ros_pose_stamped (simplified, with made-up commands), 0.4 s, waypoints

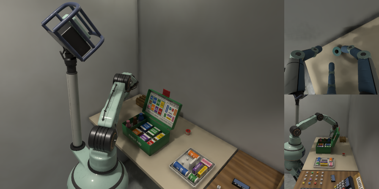R 423 518 75, -29 50 -82, 41 -71 -58, 58, tips 0 -37 147, 32 19 147, -32 19 147. Base. Camera -334 -660 962, 57 64 -51, 74 -67 -1
pose: {position: {x: 0.4233, y: 0.5184, z: 0.0747}, orientation: {x: -0.921, y: -0.247, z: 0.079, w: 0.292}}
gripper: {position: 0.0583}
thumb: {thumb_x: 0.0000, thumb_y: -0.0371, thumb_z: 0.1466}
index: {index_x: 0.0319, index_y: 0.0188, index_z: 0.1467}
middle: {middle_x: -0.0324, middle_y: 0.0186, middle_z: 0.1465}
base: {forward: 0.0000, left: 0.0000, turn_left: 0.000}

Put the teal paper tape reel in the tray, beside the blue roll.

pose: {position: {x: 0.4169, y: 0.5229, z: 0.0403}, orientation: {x: -0.921, y: -0.247, z: 0.079, w: 0.292}}
gripper: {position: 0.0584}
thumb: {thumb_x: 0.0000, thumb_y: -0.0376, thumb_z: 0.1464}
index: {index_x: 0.0311, index_y: 0.0183, index_z: 0.1463}
middle: {middle_x: -0.0322, middle_y: 0.0184, middle_z: 0.1465}
base: {forward: -0.0001, left: 0.0000, turn_left: 0.000}
